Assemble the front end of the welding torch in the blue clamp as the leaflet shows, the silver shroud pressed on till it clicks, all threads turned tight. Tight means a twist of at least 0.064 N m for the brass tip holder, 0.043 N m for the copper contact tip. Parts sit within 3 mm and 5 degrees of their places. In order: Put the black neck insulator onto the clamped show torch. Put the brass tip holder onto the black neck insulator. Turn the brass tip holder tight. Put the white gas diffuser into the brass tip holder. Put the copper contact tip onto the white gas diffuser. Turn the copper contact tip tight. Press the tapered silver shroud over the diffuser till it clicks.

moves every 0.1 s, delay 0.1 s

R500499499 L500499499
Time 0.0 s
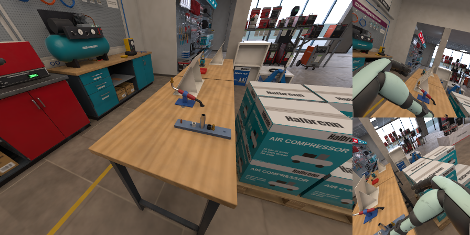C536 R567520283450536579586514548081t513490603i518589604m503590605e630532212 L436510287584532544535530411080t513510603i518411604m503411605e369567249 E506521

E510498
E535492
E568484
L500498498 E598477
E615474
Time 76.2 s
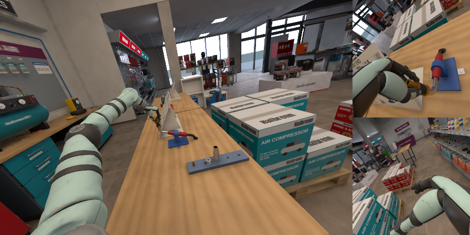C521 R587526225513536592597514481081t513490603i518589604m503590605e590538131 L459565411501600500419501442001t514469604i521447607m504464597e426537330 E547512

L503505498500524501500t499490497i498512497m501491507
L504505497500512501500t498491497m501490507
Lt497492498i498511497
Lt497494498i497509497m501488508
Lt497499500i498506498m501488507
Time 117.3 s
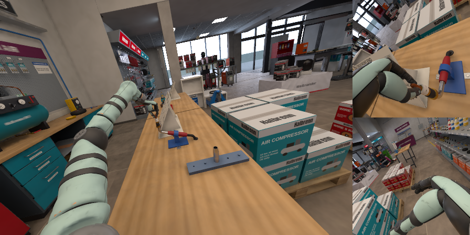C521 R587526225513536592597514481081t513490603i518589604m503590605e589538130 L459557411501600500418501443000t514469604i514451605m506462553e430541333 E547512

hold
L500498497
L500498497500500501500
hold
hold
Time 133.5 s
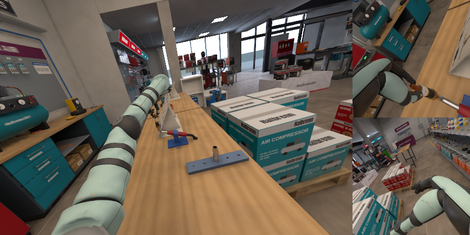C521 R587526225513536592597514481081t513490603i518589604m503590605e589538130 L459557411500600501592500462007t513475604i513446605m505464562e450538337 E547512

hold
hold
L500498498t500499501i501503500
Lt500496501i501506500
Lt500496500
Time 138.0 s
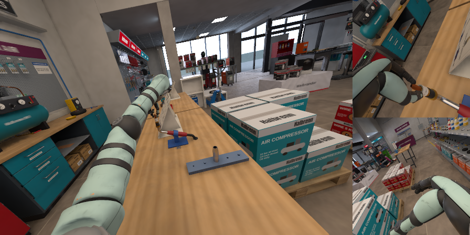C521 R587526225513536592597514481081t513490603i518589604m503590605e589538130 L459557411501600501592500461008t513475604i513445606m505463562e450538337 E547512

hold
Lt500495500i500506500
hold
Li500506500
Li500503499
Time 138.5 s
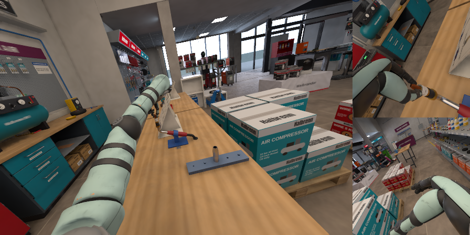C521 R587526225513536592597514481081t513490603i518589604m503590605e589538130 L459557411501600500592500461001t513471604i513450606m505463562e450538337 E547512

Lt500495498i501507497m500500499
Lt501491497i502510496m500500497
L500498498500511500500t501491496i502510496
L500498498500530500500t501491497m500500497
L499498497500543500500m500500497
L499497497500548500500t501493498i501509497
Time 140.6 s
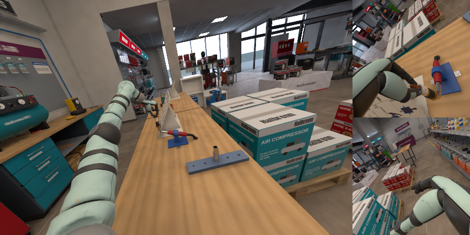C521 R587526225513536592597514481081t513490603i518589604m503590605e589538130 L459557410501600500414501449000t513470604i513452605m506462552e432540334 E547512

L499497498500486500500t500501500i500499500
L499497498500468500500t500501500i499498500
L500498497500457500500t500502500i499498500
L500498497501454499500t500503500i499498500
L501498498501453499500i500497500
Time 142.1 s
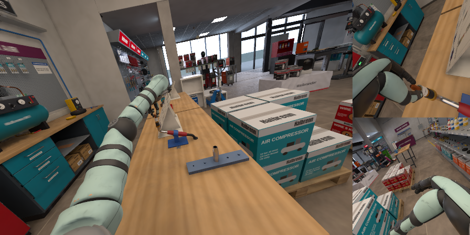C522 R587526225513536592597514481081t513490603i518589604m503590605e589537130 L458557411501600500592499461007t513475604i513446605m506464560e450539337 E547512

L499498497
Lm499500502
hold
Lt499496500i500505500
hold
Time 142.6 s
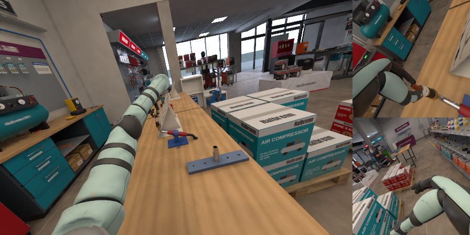C521 R587526225513536592597514481081t513490603i518589604m503590605e589538130 L459557411501600500592499462007t513475604i513446605m505464562e451539337 E547512

Li500505500
Lt501500500i500502500
Lt501497499i501505498m500500499
Lt501492498i502509497m500500497
Lt501491497i502510496
Lm500500497
L500498498501511500500t501491497m500500497
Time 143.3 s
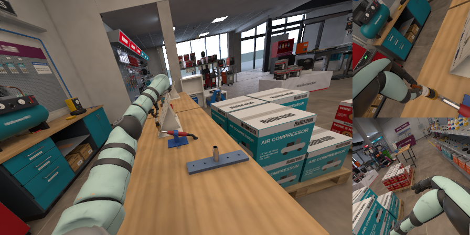C521 R587526225513536592597514481081t513490603i518589604m503590605e589538130 L459557411500600500592500462000t513470604i514452605m505464559e451539337 E547512

L500499498501531500500i501509497e457503495
L499499498500544500500i501510497m500500497
L499498498500548500500
L500498498500549500500
L500498498500549500500m500500498
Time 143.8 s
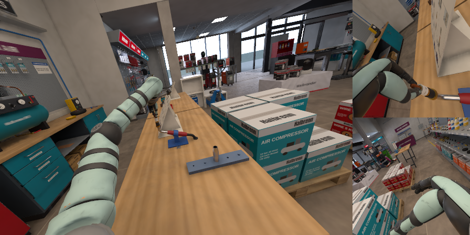C521 R587525225513536592597514481081t513490603i518589604m503590605e589538130 L459557411500600500549501413000t514469604i513451605m505463556e427540332 E547512

L500498498500548499500
L500498498500548499500
L500498499500549499500t500493498m500499498
L500498499500549500500
L500497499500548500500
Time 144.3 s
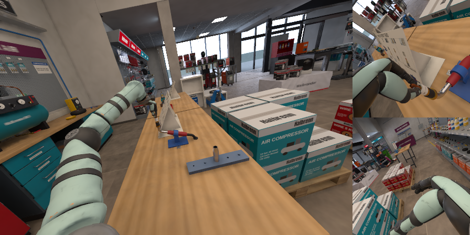C521 R587525225513536592597514481081t513490603i518589604m503590605e589538130 L459557410500600500451500413000t513469604i513451605m505462553e420539328 E547512

L499497499500547500500
L500498498500537500500
L501499497500518500500
hold
hold
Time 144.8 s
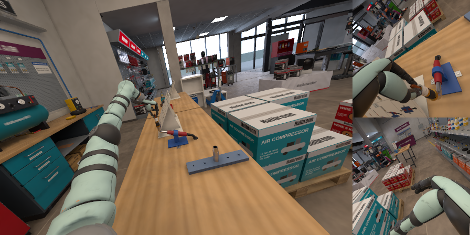C522 R587525225513536592597514481081t513490603i518589604m503590605e589538130 L459557410501600500414501449000t513470604i513452605m505462553e433541334 E547512

hold
L499498498500499500500t501496499i501505499
L499498498500494500500t501500500i500501500
L499498498500478500500t500501500i500499500
L499498498500461500500t500502500i500499500
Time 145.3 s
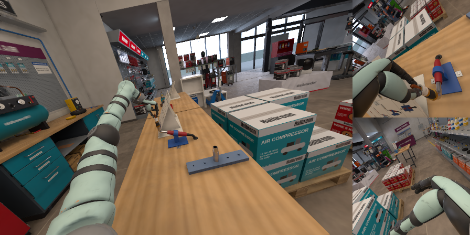C522 R587526225513536592597514481081t513490603i518589604m503590605e589538130 L458557411500600500428500430002t513471604i513450606m505462553e427541332 E547512

L500498497500454500500t500502500i500498500
L500498497501453499500t500503500i500498499
L500498498501453499500i500498499
L501498499500452499500i499498499
L501498499500452500500e522502513
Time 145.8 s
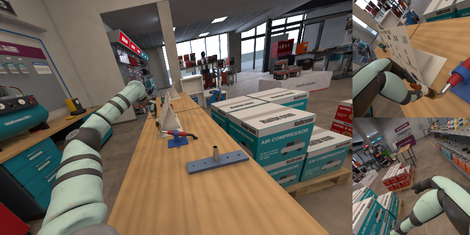C521 R587526225513536592597514481081t513490603i518589604m503590605e589538130 L459557410501600500502500400006t513474604i513447605m505462553e421539329 E547512

L500498499500452500500m500500502
L500498499500452500500t500501500m500501504
L500499499500452501500m500502505
L500499498500452501500m500501506
L500498498500456501500m500500504
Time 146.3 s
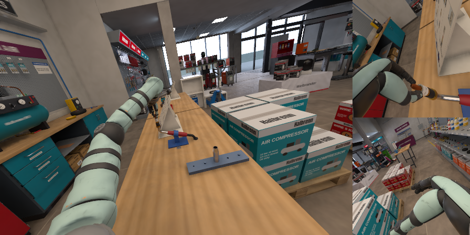C521 R587526225513536592597514481081t513490603i518589604m503590605e589538130 L459558411502600500581499441007t513475604i513446605m505464558e441540336 E547512

L501497498500473501500
L501498497m500500502
Lm500500502
hold
Lm500499502
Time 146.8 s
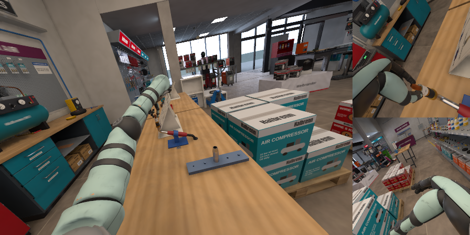C521 R587526225513536592597514481081t513490603i518589604m503590605e589538130 L459557411501600501592500461007t513475604i513446605m505464561e450539337 E547512

hold
Lt500496500i500503500
hold
Lt500496500
Lt500496500i500503500
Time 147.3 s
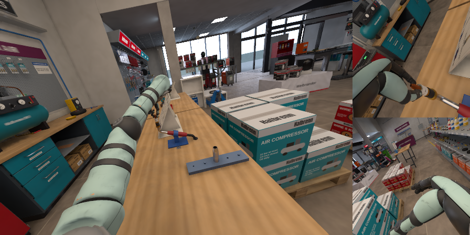C521 R587526225513536592597514481081t513490603i518589604m503590605e589538130 L459557411500600501592500461003t513472604i513449605m505463562e450539337 E547512

Li500503500
Lt500499500
Lt500497499i500502499m500500499
Lt501493498i501506498m500500497
Lt501490497i502509497
Lt501491497m500500497
L499498498500510500500t501490497i502509497m500500497
L499498498500530500500i501509497
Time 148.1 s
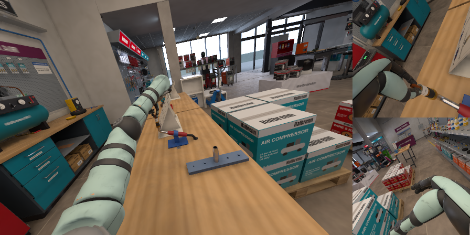C521 R587526225513536592597514481081t513490603i518589604m503590605e589538130 L459557411500600500587500450000t513468604i514451605m505463558e447540337 E547512

L499498498500544500500m500500497
L499498498500548500500
L499498499500548500500e460498485
L500498499500549500500m500500498
L500498499500549499500
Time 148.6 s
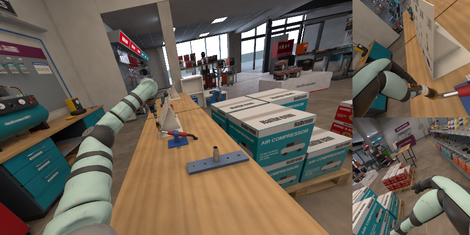C521 R587526225513536592597514481081t513490603i518589604m503590605e589538130 L459558411499600500523500403000t513468604i513451605m505463555e424540331 E547512

L500498499500549499500
L500498499500549499500m500499498
L500497499500548499500
L500497499501548499500
L499497499501548500500
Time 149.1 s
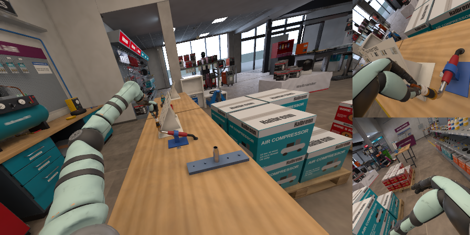C521 R587526225513536592597514481081t513490603i518589604m503590605e590538130 L459558411500600500436500423000t513469604i513451605m505462553e422541330 E547512

L500498498500537500500
L502499497500518500500
hold
hold
Lt499492497i501507498
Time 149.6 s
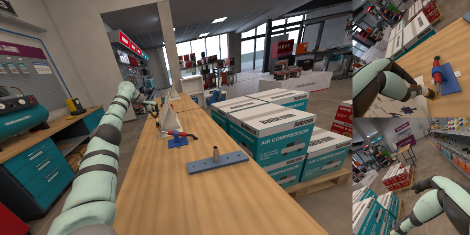C521 R587526225513536592597514481081t513490603i518589604m503590605e589538130 L459557411501600500414501449000t514469604i513451605m505462553e433542334 E547512

Lt499495498i501504499
Lt498496499i500503499m500501501
L500498498t499496499m500501502
Lm500501503
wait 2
L500498498500499500500t500498499i500502499
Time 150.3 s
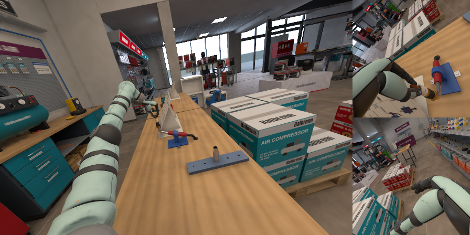C521 R587526225513536592597514481081t513490603i518589604m503590605e589538130 L459557411501600500414501449000t513470605i513451605m505463556e432542334 E547512

L500498498500495500500t500501500i500501500m500500499
L499497499500478500500i500499500
L499497499500461500500t500501500i500498500e464494482
L500498497500454500500t500502500i500497500
L500499497500453499500t500503500i500497500
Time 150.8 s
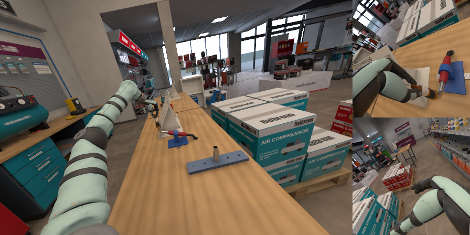C522 R587525225513536592597514481081t513490603i518589604m503590605e589538130 L459557410499600499450499414003t513472605i513449605m505463555e420539328 E547512

L500498498501453499500i500497500
L500498499501452499500
L501498499500452499500t500502500i500499500m500500501
L500498499500452500500m500499503
L500498499500452501500m500500504
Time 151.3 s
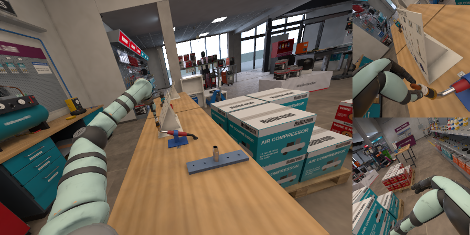C521 R587525225513536592597514481081t513490603i518589604m503590605e589537130 L459557410501600500546499411008t513475605i513446605m506463557e426540331 E547512

L500498499500452501500
L500499498500452501500m500499503
L500498498500456501500m500500502
L501498497500473501500
L501498496500490501500m500500502
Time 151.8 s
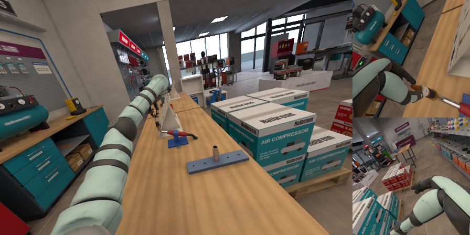C522 R587526225513536592597514481081t513490603i518589604m503590605e589537130 L458557410501600501592499460008t513475605i513446605m506463560e449539337 E547512

hold
hold
Lm500501501
hold
L500499499
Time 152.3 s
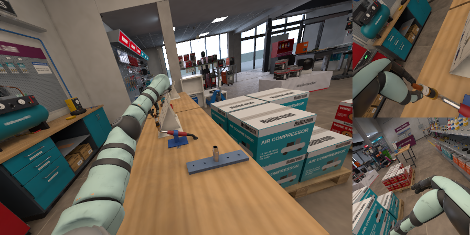C521 R587525225513536592597514481081t513490603i518589604m503590605e589538130 L459557410500600501592500462008t513475605i513446605m506463562e450539337 E547512

L499499499
hold
L499499498
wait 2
Lt500494500i500504500
hold
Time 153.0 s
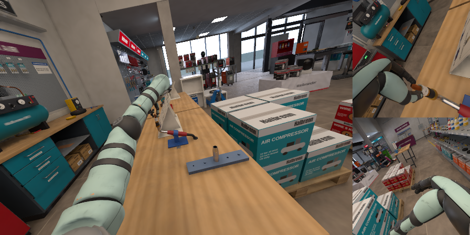C521 R587525225513536592597514481081t513490603i518589604m503590605e589538130 L459557410500600500592500462008t513475605i513446605m506464562e450539337 E547512

hold
Li500504500
Lt500496498i500503499
Lt501492497i501506498m500500498
Lt501489496i502509496m500500497
hold
L500498498500511500500i501508497m500500497
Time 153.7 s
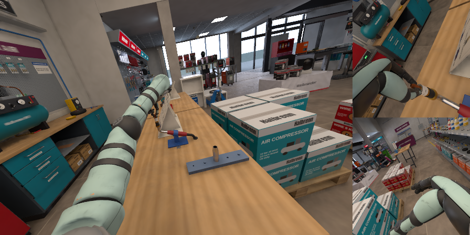C522 R587525225513536592597514481081t513490603i518589604m503590605e589538130 L459557410500600500592500462000t513469604i514451604m506464560e450539337 E547512

L500498498500531500500m500500497
L499498498500544500500
L498498498500548500500m500500497e453500487
L499498498500549500500
L500497498500549499500
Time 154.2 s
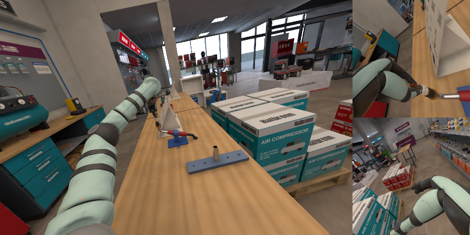C522 R587525225513536592597514481081t513490603i518589604m503590605e589538130 L459557410499600500540500408000t516468604i513450605m506463556e427540332 E547512

L500497499500549499500t497492497i502509497m500500498
L499497499500549500500
L498497498500548499500
L498497499500548499500t497494498m500499499
L497497500501548499500
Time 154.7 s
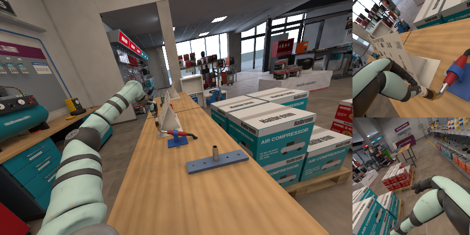C522 R587525225513536592597514481081t513490603i518589604m503590605e589538130 L459557410500600500444500417000t516466603i515453604m506463553e419539328 E547512

L496497500501548499500i500506498
L497499500500537500500t495494498
L499500499500518500500
hold
hold
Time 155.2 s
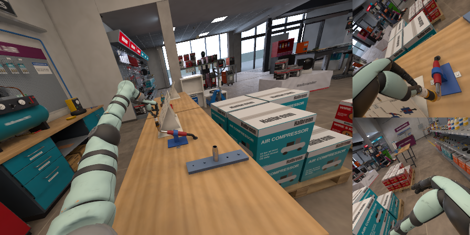C521 R587525225513536592597514481081t513490603i518589604m503590605e589537130 L459556410501600501414501449000t517466603i514454604m506462553e431541334 E547512

Lt494494498
Lt497497499i501503499
Lt500501500i500501500
Li500499500
Lt499502500i499498500
Lt499502500i500498500
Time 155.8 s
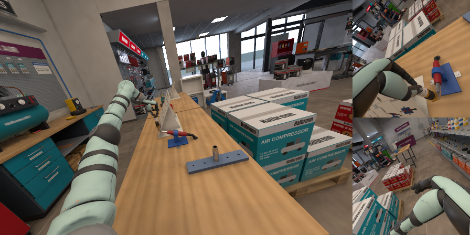C521 R587525225513536592597514481081t513490603i518589604m503590605e589537130 L459557410501600501414501449000t518467604i513451604m506462553e432541334 E547512

L498499499t499503500i500497500
Lt498503500i500497500
Lt498503500
Lt499501500
Lt498503500m500501504
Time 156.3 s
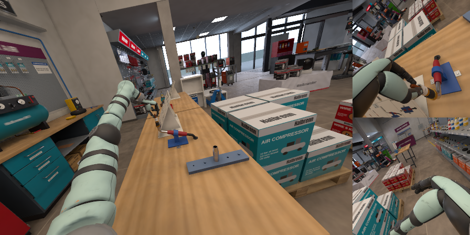C522 R587525225513536592597514481081t513490603i518589604m503590605e589537130 L459557410500600500414501449003t516471604i513448604m506463553e432541334 E547512

L500498498502497502500t497504501i499499501
L500498498506491504500i499498501m500502504
L500498497509488506500m499500505
L501498496509487507500t499502500i500499500
L502499497509487507500
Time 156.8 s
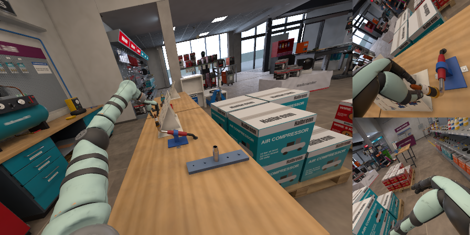C522 R587525225513536592597514481081t513490603i518589604m503590605e589537130 L459557410491599511424500435007t514475605i513446605m505464560e421541329 E547512

L502499497509487508500m500500502
L502499498508487508500m500500502
L502499498507487508500
L501499498507486509500
L501498498507486510500
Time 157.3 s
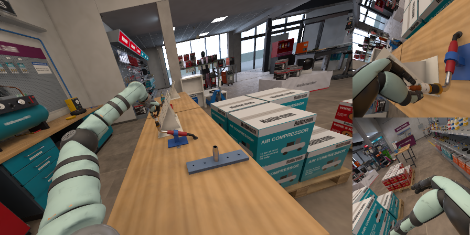C522 R587525225513536592597514481081t513490603i518589604m503590605e589537130 L459557410471593520443500418008t513476604i513445605m505464562e417539326 E547512

L502499498506487510500
L502499499506487510500
L502499499505487510500
L501499499504487511500
L501499499504486512500
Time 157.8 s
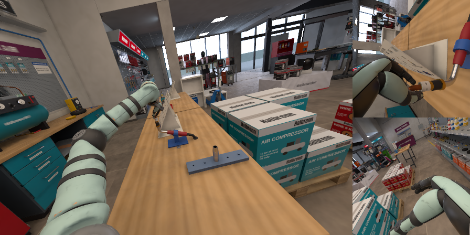C522 R587525225513536592597514481081t513490603i518589604m503590605e589537130 L459557410448583519465500406008t513476604i513445605m505464562e423542330 E547512

L502500499504486512500e522506511
L502500500503487511500
L501499500502487511500
L501500500501487512500
L501500500501487511500
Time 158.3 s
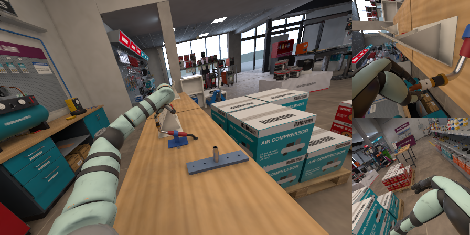C521 R587526225513536592597514481081t513490603i518589604m503590605e589538130 L460558411427568505493500400008t513476604i513445605m505464562e436546336 E547512

L501499499501490509500
L500498499500495506500
hold
L499499498
hold
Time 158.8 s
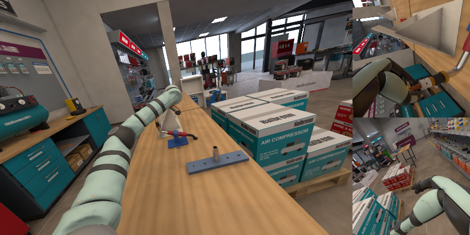C521 R587526225513536592597514481081t513490603i518589604m503590605e589538130 L460558411422562500500500400008t513476604i513445605m505464562e442547338 E547512

hold
hold
L499498500500499500500
L498498500
hold
hold
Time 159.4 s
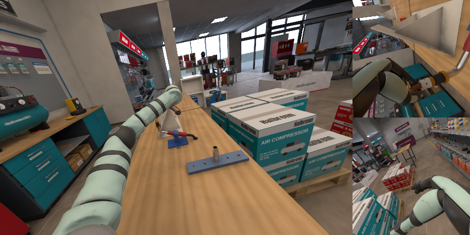C521 R587526225513536592597514481081t513490603i518589604m503590605e589538130 L459558411422562499501500400008t513476604i513445605m505464562e442547338 E547512

L499499499
hold
Lt499498500i500503500
Lt499495500i500505500
hold
Lt500495500i500505500
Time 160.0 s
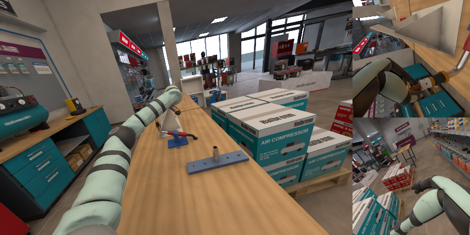C521 R587526225513536592597514481081t513490603i518589604m503590605e589538130 L459558411422562499501500400004t512473604i513449605m505464562e442547338 E547512

Lt500496500i500505500
Lt500501500i500505500
Lt501495498i501505498
Lt502485495i503515494m500500498
Lt503476490i505523488m500500497
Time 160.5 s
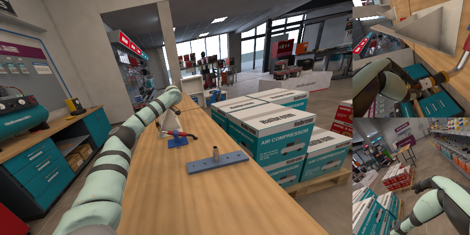C521 R587526225513536592597514481081t513490603i518589604m503590605e589538130 L459558411422562499501500400000t513471604i513453606m505464562e442547338 E547512

Lt503474488i505524487
L501498498500501500500t503474488i505525487m500500497
L501498497500508500500
L501498497500516500500m500500497
L500497496500519500500
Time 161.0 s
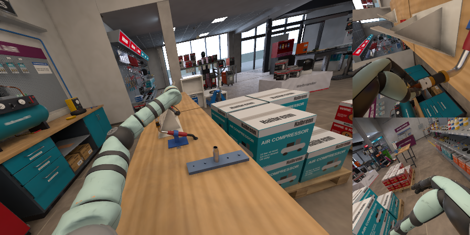C521 R587526225513536592597514481081t513490603i518589604m503590605e589538130 L459558411422562509489500401000t513469604i514454605m505464558e436547336 E547512

L500497496500519500500
L500498496500519500500t503476488m500500497
L501498496500518500500
L502497497500511499500
L502497498500504499500
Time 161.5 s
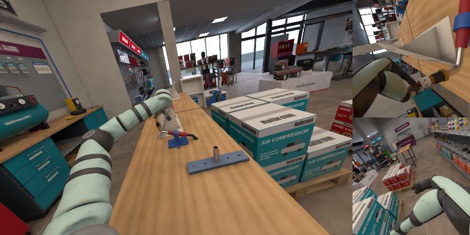C521 R587526225513536592597514481081t513490603i518589604m503590605e590538130 L459558411428561532459500409000t513467603i514454605m505463554e423543331 E547512

Lt503478489i505525486m500499499
hold
Lt503483493i504519491
Lt501494498i501506498m500501500
Lt500501500i500499500
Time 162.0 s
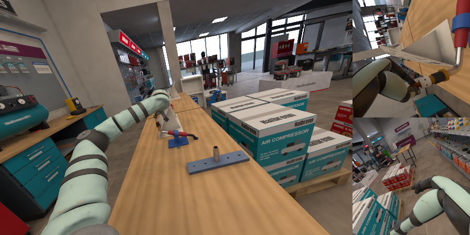C521 R587526225513536592597514481081t513490603i518589604m503590605e590538130 L459558411429562534458500409000t512468604i514454605m505463553e423542330 E547512

Li500499500
Lt501501499i500499499
Lt501501499i500499499
Lt501504500i499495500m500500502
Lt501505500i499494500m500500503
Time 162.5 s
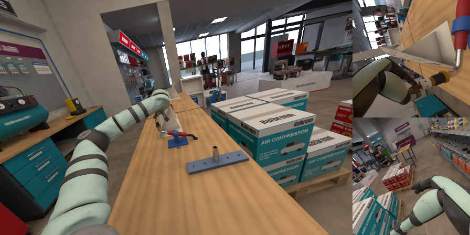C521 R587526225513536592597514481081t513490603i518589604m503590605e589538130 L459558411429562534458500409003t512472604i513450605m505464554e423543331 E547512

Lt500505501m500500503
Lt500502501m500500506
L499498499500499500500
L500498499500494500500m500500504
L501498500500488500500
